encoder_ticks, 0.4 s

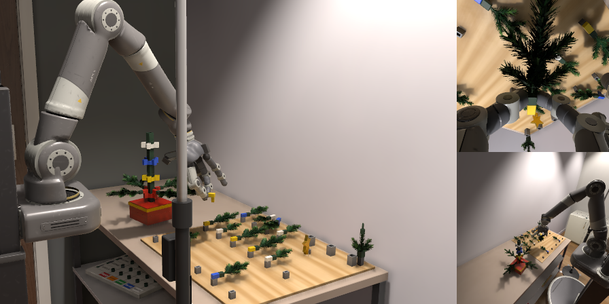R joints -6 17 13 124 -50 40 -1, 545 72 950, 28 -22 -93, 75 66 7, 5, tips 0 -16 175, 30 95 176, 0 12 177, -30 94 176. Torso joints 738. Base. Camera -204 -1408 1436, 48 85 -21, 87 -49 1
1978,2236,2199,3459,1479,2502,2042,5,0,-16,175,30,95,176,0,12,177,-30,94,176,738,0,0,2048

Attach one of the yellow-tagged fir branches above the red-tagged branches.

1990,2198,2255,3495,1513,2447,1903,0,0,2,167,30,95,176,0,-17,162,-30,94,176,738,0,0,2048
